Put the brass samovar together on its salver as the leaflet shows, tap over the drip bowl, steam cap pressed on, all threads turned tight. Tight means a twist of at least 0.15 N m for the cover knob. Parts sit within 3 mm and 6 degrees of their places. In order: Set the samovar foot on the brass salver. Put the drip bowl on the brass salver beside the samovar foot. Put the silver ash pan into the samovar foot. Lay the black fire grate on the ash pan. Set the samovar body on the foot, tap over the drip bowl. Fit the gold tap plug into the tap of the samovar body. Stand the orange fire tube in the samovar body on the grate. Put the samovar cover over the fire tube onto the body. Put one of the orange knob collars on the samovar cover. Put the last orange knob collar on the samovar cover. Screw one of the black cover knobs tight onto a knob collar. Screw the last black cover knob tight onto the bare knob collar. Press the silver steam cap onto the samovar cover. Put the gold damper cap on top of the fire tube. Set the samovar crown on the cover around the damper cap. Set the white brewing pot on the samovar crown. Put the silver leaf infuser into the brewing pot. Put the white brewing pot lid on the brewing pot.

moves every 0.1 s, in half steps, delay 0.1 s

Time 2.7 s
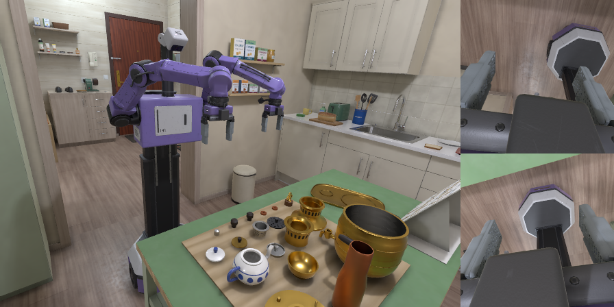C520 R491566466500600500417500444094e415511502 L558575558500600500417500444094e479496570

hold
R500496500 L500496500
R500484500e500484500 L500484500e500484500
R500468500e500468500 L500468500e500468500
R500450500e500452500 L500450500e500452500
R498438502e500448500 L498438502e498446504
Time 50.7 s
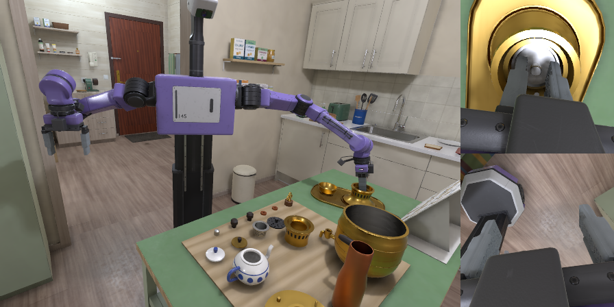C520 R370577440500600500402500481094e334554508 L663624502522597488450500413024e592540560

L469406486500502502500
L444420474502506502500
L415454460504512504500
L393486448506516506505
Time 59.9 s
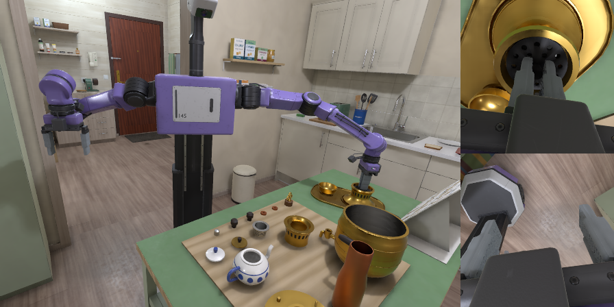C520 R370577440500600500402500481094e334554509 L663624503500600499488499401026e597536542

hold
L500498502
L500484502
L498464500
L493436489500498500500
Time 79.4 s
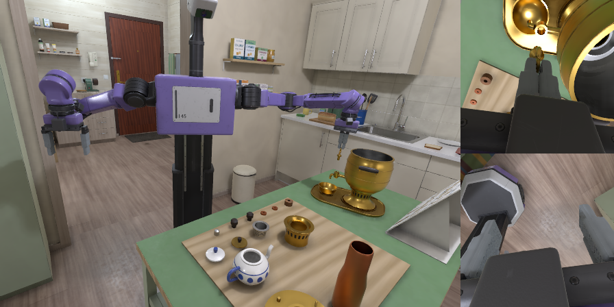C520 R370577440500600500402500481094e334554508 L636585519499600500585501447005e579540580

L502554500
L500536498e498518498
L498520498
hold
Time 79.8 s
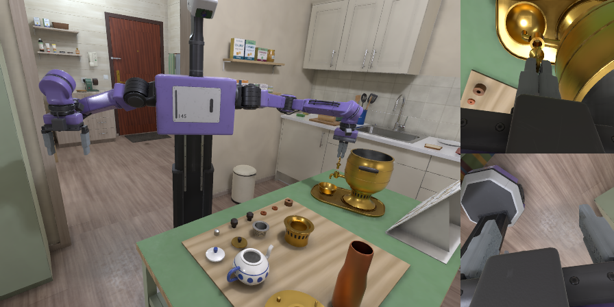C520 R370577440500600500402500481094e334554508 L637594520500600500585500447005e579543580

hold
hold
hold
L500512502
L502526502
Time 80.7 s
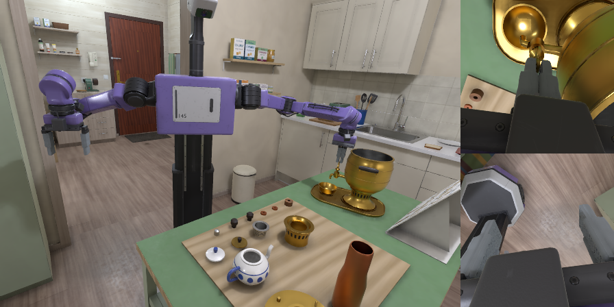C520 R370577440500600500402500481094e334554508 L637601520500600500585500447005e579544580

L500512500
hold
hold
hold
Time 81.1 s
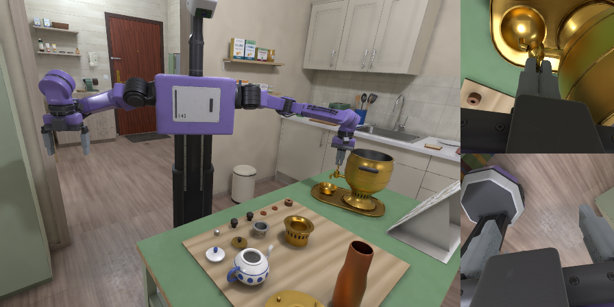C520 R370577440500600500402500481094e334554509 L637602520501600500585499447005e579545580

L500506502500500502517
hold
hold
hold
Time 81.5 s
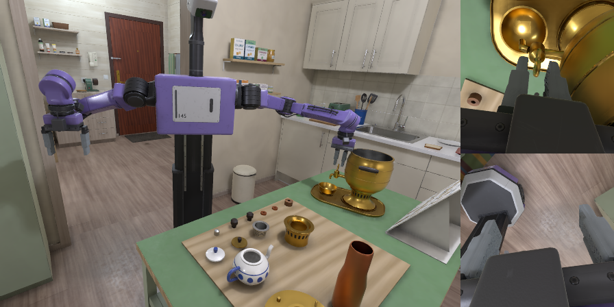C520 R370577440500600500402500481094e334554508 L637603520500600500585500447022e578545580

L500496500
L500482500
L500462500e500494502
L500430500e502484502
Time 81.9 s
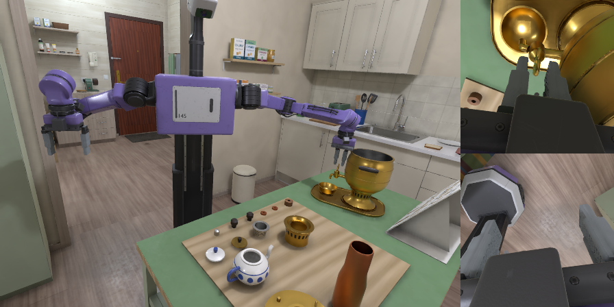C520 R370577440500600500402500481094e334554508 L637601520500600500585500447022e579544580

L500404500e504478500
L500390500
L498394498
L500418498
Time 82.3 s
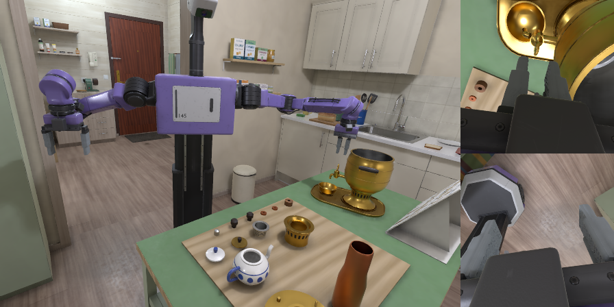C520 R370577440500600500402500481094e334554509 L637584520501600500585499447022e579540580

L500444498
L502472500
hold
hold
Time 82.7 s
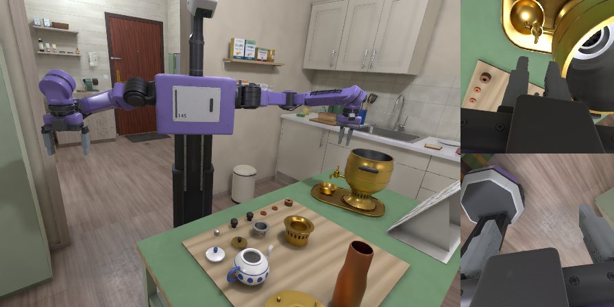C520 R370577440500600500402500481094e334554509 L637577520500600500585500447022e580536580

hold
hold
B500500494
B500500484
B500500471
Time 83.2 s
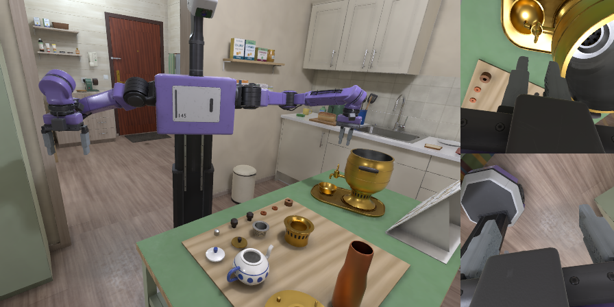C520 R369577441500600500402500483094e334554511 L637577517500600500584500445022e581536578

R498500502 L498498498 B500500459
L496498496 B500500449
B500500440
R498500500 L498500498 B500500432
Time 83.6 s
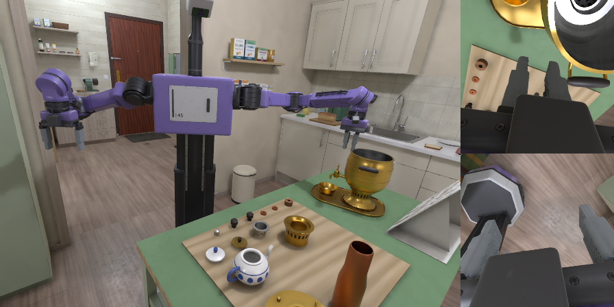C520 R356577455500600500400500496094e331554528 L632577493500600500575500434022e585536561

L500500498500502500500 B500500425
R498500502 B500500420
B500500418
B500500417
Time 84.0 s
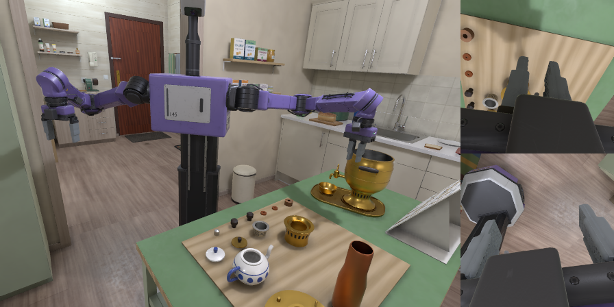C520 R340577480500600500402500518094e332554557 L617577456500600500558500419022e587536533

B500500418
B500500420
L500500500 B500500425
B500500431
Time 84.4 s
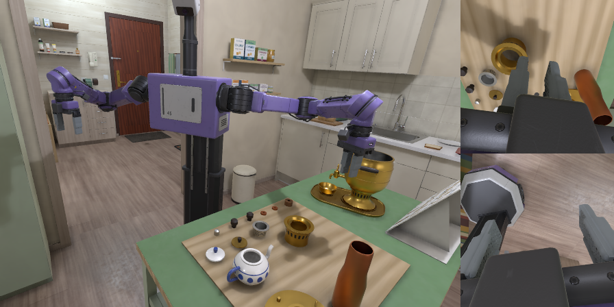C520 R330577509500600500408500540094e340554586 L595577422500600500539500408022e582536504

B500500439
R500500498 B500500448
L502500502 B500500458
B500500469
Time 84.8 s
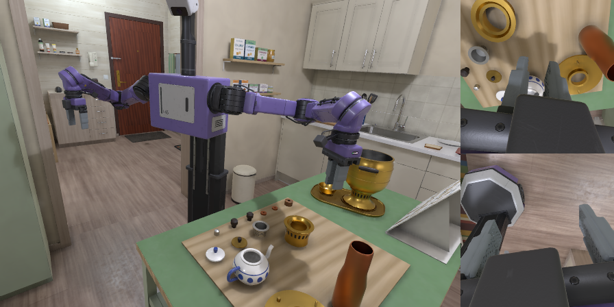C520 R327577529500600500416500554094e349554604 L575577404500600500524500403022e576536486

L504500502 B500500480
R502500498
L504500502500498500500
hold
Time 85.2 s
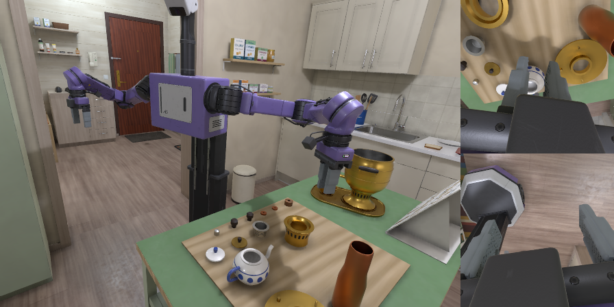C520 R327577534500600500418500557094e351554608 L571576400500600500521500402022e574536482

hold
hold
R498500500
hold
hold
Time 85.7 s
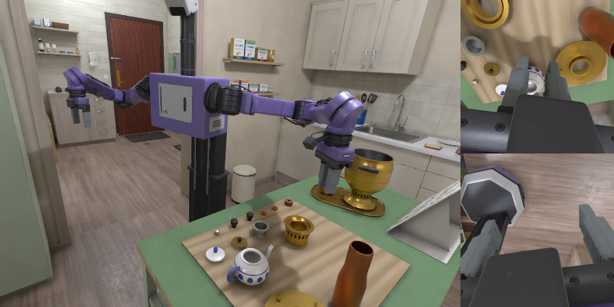C520 R327577534500600500418500557094e351554608 L571577400500600500521500402022e574536483

hold
L507502484500504500540
L515506465500510500540
L525512432500520500533
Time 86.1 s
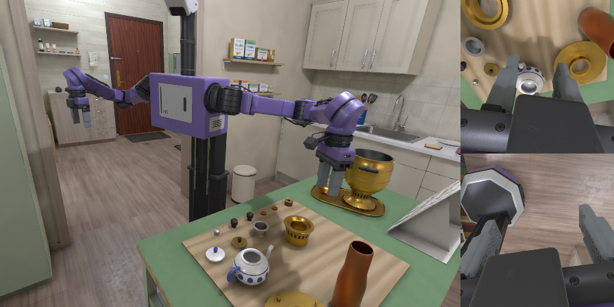C520 R327577534500600500418500557094e351554607 L572577398500600500520500402062e574536481

L535518406500530500500
L544522385500540500500
L547524377500544500500
L544528385498542498500
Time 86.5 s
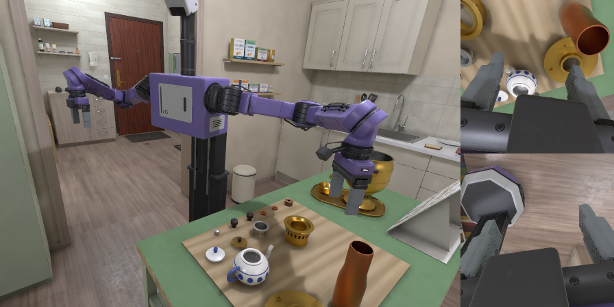C520 R327577534500600500418500557094e351554608 L580581378499600501496501400075e569535463

L537534404498538498500
L527538432496528498500
L519540457496520498500
L512534479
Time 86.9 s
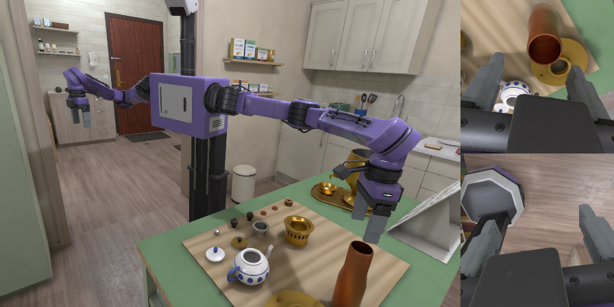C520 R327577534500600500418500557094e351554608 L584587366499600501480500402075e561532447

L505526490498506498500
L502514496
hold
hold
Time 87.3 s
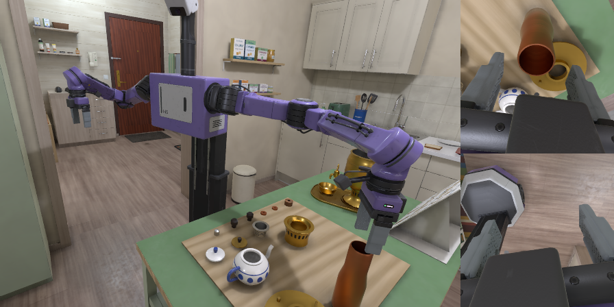C520 R327577534500600500418500557094e351554608 L584590366500600500478500402075e560532446

hold
L498514502
L496528502
L496548504
L498560502
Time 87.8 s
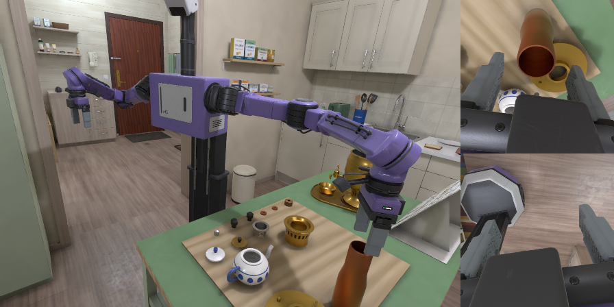C520 R327577534500600500418500557094e351554608 L584593366500600500478500402075e560533446

L498570502
L500570500
L500560500
L502548500
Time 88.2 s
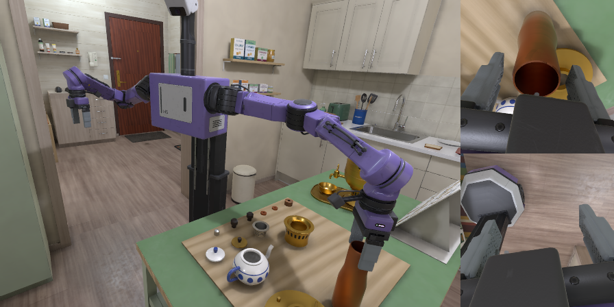C520 R327577534500600500418500557094e351554608 L584606366500600500478500402075e559534444

L500534500
L502522500
L500510500
L500504500
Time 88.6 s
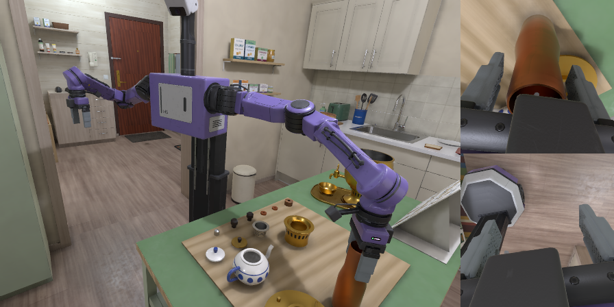C520 R327577534500600500418500557094e351554608 L584610366500600500478500402075e557534443

hold
hold
hold
L500500500500500500460
L500500500500500500460
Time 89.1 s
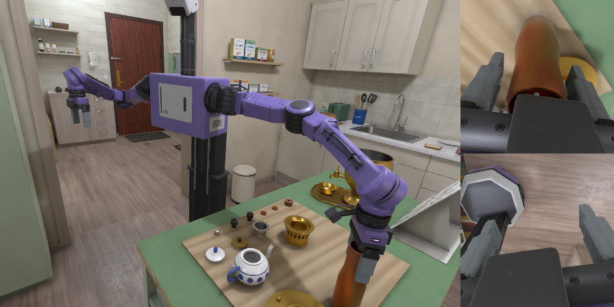C520 R327577534500600500418500557094e351554608 L584611366500600500478500402068e557534443

L500500500500500500462
hold
L500492500
L500476500
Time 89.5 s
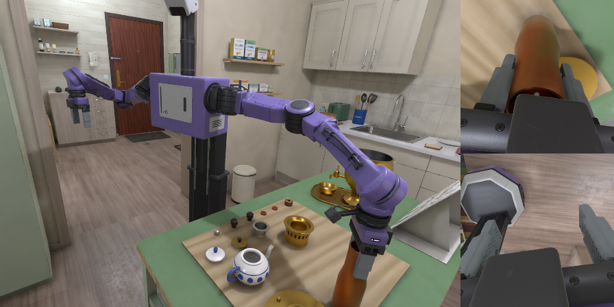C520 R327577534500600500418500557094e351554608 L584611366500600500478500402051e557534443

L502450504
L503418510500502500500
L507394519500506500500
L510376525500510500500
